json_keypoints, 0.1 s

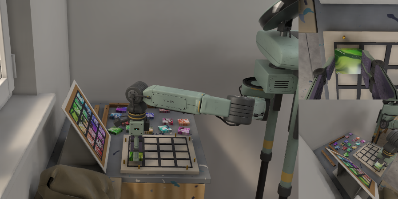R 718 196 60, 1 0 -100, 1 -100 0, 49. Base. Camera 707 1609 847, -2 -93 -37, -100 1 3
{"arm": {"points": [717.1, 195.6, 180.3, 717.6, 230.0, 60.2, 718.2, 161.0, 60.3]}, "base": [0.0, 0.0, 0.000]}

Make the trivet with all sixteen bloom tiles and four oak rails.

{"arm": {"points": [717.8, 195.6, 177.6, 718.4, 225.4, 57.6, 718.9, 165.6, 57.7]}, "base": [0.0, 0.2, 0.000]}
